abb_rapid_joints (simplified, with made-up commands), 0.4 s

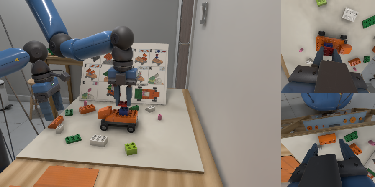R joints -45 -14 120 -5 -99 -144, 299 -22 60, 15 2 -99, -15 99 0, 74. L joints -22 27 79 0 -106 -63, 552 22 109, 0 0 -100, -100 -8 0, 31. Torso joints 704. Base. Camera 743 -614 396, -18 92 -36, 98 20 1
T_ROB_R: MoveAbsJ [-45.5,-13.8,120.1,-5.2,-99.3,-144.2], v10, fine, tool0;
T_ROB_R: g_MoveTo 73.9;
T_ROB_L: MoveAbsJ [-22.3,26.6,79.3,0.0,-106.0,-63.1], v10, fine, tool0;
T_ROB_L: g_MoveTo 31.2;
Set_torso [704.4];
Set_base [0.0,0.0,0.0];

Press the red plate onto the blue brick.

T_ROB_L: MoveAbsJ [-22.2,26.4,78.9,0.0,-105.4,-62.8], v20, fine, tool0;
T_ROB_L: g_MoveTo 21.3;
